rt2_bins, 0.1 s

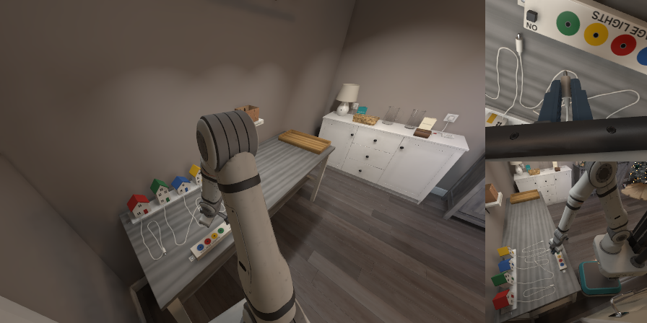R 519 12 886, 38 0 -93, -60 76 -24, 11. Base. Camera 2 109 1551, 74 -39 -55, -47 -88 0

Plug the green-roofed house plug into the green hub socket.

0 124 124 125 141 120 129 255 128 128 128
